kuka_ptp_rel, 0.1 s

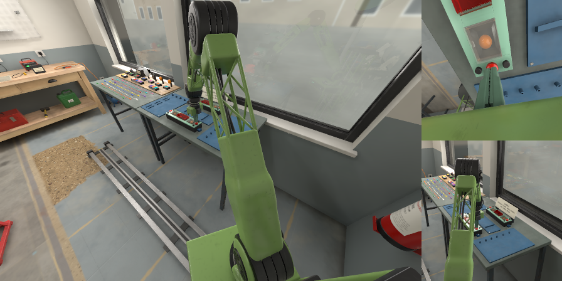R joints -3 38 100 0 42 -33, 866 40 883, 0 0 -100, 58 -81 0, 0. Torso joints 546. Base. Head -16 42. Camera 21 172 1474, 71 -20 -67, -28 -96 0

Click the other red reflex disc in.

PTP_REL {A1 0.01, A2 0.20, A3 0.25, A4 0.00, A5 -0.47, A6 -0.02}
GRIP(0.3)
